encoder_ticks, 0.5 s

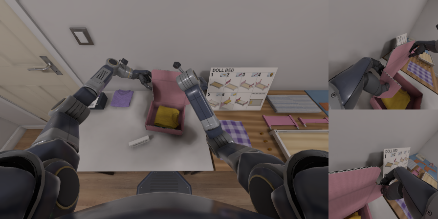R joints 5 37 -34 95 -22 -107 78, 561 -165 1010, 26 4 -96, 53 -84 10, 0, tips 9 43 123, 22 50 124, 5 58 125, -10 43 56, -22 42 51. L joints 24 68 -69 35 122 -75 -24, 601 68 1002, -50 -62 -61, -78 63 0, 28, tips 14 -26 124, 23 -70 125, 6 -68 125, -10 -41 62, -22 -40 56. Torso joints 639. Base. Head 0 56. Camera 105 0 1488, 56 0 -83, 0 -100 0
2110,2474,1661,3124,1797,836,2933,0,9,43,123,22,50,124,5,58,125,-10,43,56,-22,42,51,2318,2825,1262,2450,3439,1198,1778,28,14,-26,124,23,-70,125,6,-68,125,-10,-41,62,-22,-40,56,639,0,0,2048,2048,2686

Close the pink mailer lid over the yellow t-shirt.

2050,2510,1671,3059,1765,779,3023,0,29,70,109,20,41,119,5,36,111,-10,43,56,-21,41,51,2316,2826,1263,2449,3439,1197,1772,11,14,-31,123,23,-67,125,6,-67,125,-10,-41,62,-21,-40,56,639,0,0,2048,2048,2686
